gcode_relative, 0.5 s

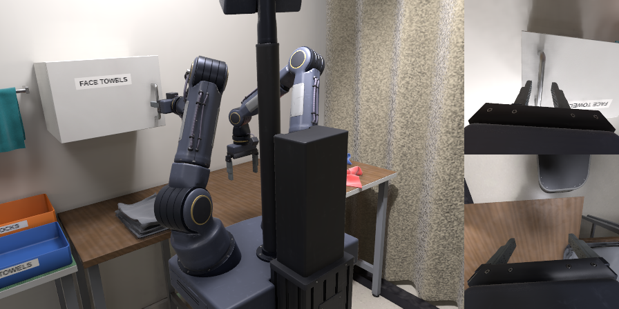R 393 -227 203, 0 0 -100, -1 100 0, 110. L 633 -16 482, 99 15 0, -15 99 0, 40. Base. Camera -656 548 665, 79 -55 -28, -58 -81 -6

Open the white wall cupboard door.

T2 G91 G1 X9.3 Y2.2 Z0.2
